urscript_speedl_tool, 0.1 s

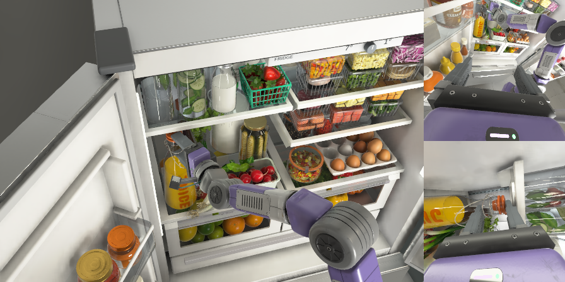R -97 804 778, -56 12 82, -6 -99 10, 48. L -73 696 182, 18 43 88, 98 -20 -10, 94. Camera 1073, -1 71 70, 100 1 0

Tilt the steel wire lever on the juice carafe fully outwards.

speedl(in_tool([0.000, 0.000, 0.000, 0.00, 0.00, 0.00]), a=5) # right
rq_move(130) # right
speedl(in_tool([0.000, 0.000, 0.000, 0.00, 0.00, 0.00]), a=5) # left
rq_move(0) # left
